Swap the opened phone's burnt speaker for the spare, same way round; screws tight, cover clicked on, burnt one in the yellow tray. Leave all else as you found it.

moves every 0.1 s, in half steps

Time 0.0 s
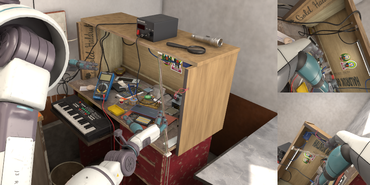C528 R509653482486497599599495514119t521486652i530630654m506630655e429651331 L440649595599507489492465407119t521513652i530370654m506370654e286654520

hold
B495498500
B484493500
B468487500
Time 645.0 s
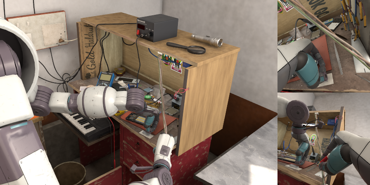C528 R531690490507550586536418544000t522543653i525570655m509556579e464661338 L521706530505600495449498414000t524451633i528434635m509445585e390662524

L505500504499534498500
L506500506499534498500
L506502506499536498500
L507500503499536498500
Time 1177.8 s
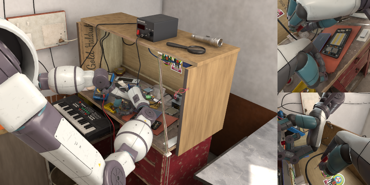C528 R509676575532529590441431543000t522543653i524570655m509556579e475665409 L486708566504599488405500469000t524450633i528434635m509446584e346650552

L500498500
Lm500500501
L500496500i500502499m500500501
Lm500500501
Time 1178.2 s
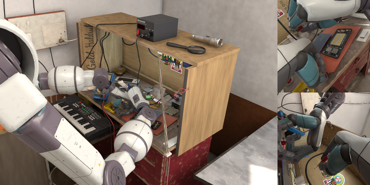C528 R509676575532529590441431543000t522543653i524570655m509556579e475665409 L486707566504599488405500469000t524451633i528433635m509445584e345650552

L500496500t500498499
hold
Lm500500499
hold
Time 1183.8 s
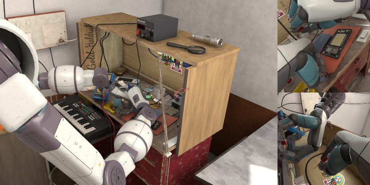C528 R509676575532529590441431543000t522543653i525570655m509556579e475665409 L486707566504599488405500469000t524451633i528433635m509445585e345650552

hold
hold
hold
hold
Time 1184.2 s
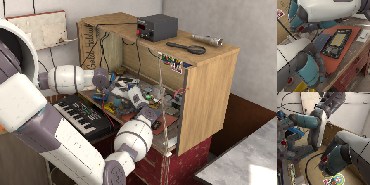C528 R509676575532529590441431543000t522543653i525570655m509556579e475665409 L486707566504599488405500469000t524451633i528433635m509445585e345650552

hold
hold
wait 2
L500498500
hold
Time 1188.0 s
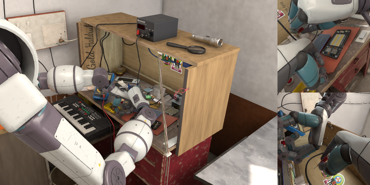C528 R509676575532529590441431543000t522543653i525570655m509556579e475665409 L485706565504599488405500469000t524454633i527428635m509446593e345650552

L498502501
L500504500
hold
hold
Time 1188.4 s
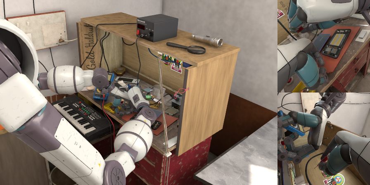C528 R509676575532529590441431543000t522543653i525570655m509556579e475665409 L485707565504599488405500469000t524454633i527428635m509446593e345650552

L500502500
hold
L500504500
hold
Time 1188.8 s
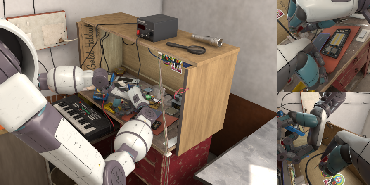C528 R509676575532529590441432543000t522543653i525570655m509556579e475665409 L485707565504599488405500469000t524454633i527428635m509446593e345650552

L500502500
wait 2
L500502500
L503502501
L503502501
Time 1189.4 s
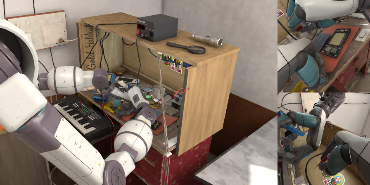C528 R509676575532529590441432543000t522543653i525570655m509556579e475665409 L486707565504599488405500469000t524454633i527428635m509446593e345650552

hold
L501502502
hold
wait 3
L503500501
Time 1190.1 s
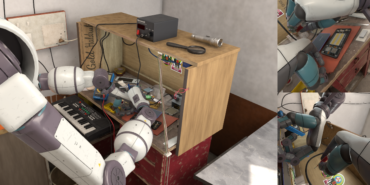C528 R509676575532529590441431543000t522543653i525570655m509556579e475665409 L486708566504599488405500469000t524454633i527428635m509446593e345650552

L504500499
L504498499
L503498501
L504500502
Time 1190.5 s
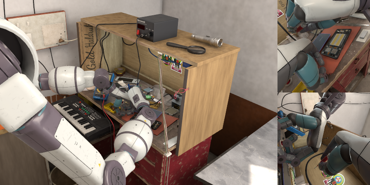C528 R509676575532529590441431543000t522543653i525570655m509556579e475665409 L487707566504599488405500469000t524454633i527428635m509446593e346650552

L506500501
hold
L504498499
hold
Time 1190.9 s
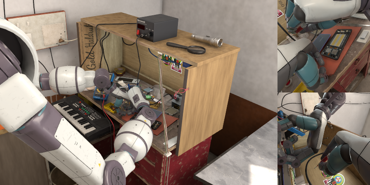C528 R509676575532529590441431543000t522543653i525570655m509556579e475665409 L488707566504599488405500469000t524454633i527428635m509446593e347650552

L504500499
hold
L504500499
L503500501
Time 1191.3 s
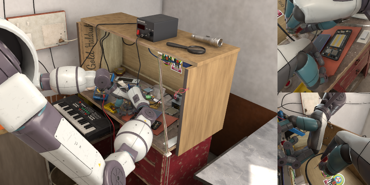C528 R509676575532529590441431543000t522543653i525570655m509556579e475665409 L488708566504599488405500469000t524454633i527428635m509446593e348650552

L503500501
hold
hold
hold
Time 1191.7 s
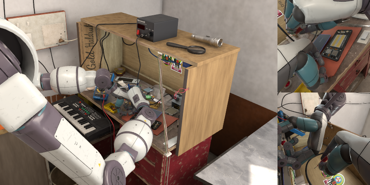C528 R509676575532529590441431543000t522543653i525570655m509556579e475665409 L489707566504599488405500469000t524454633i527428635m509446593e348650552

hold
L502500499
L503500501
L503500501
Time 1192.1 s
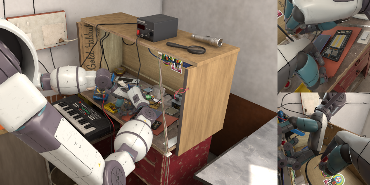C528 R509676575532529590441431543000t522543653i525570655m509556579e475665409 L489707566504599488405500469000t524454633i527428635m509446593e348650552

L503500501
L503500501
hold
hold
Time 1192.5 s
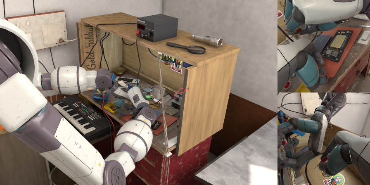C528 R509676575532529590441431543000t522543653i525570655m509556579e475665409 L489707566504599488405500469000t524454633i527428635m509446593e349650552

hold
L497502499
hold
L496500498
L496498498
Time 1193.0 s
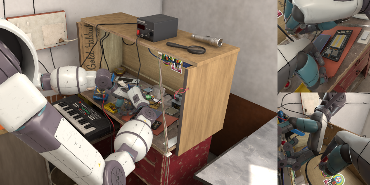C528 R509676575532529590441431543000t522543653i525570655m509556579e475665409 L489708566504599488405500469000t524454633i527428635m509446593e348651551

L496498498
L497496499
L500492500
L497488499
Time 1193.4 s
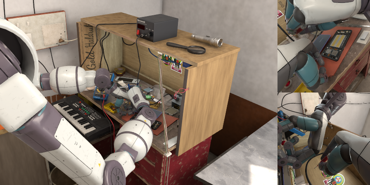C528 R509676575532529590441431543000t522543653i525570655m509556579e475665409 L488707566504599488405500469000t524454633i527428635m509446593e348650552

L486470493502502496500
L471452485505504490500
L454442480505506482500
L446448475506508480500
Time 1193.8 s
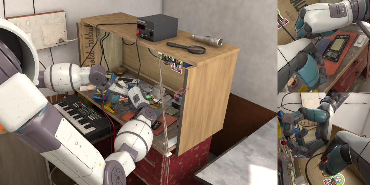C528 R509676575532529590441431543000t522543653i525570655m509556579e475665409 L484698563510599491405507471000t524454633i527428635m509446593e339649553

L462468482503506486500
L485488491
Rt501509498
hold
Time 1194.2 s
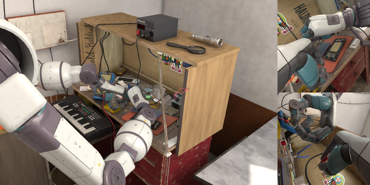C528 R509676575532529590441432543000t522543653i525570655m509556579e475665409 L479694561517598492405514473000t524454633i527428635m509446593e331648553

hold
hold
L500500500t505499502i499495503m500500501
Lt529486502i497478511m499498518
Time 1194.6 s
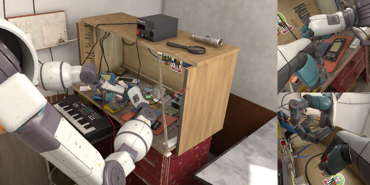C528 R509676575532529590441432543000t522543653i525570655m509556579e475665409 L479694561516598492405514473000t525454633i527427636m509446593e331648553

Lt550467493i499435508m497462556
Lt551449477i508411487m494398551
Lt528441464i511432479m499378513
Lt497447463i510468482m501412480
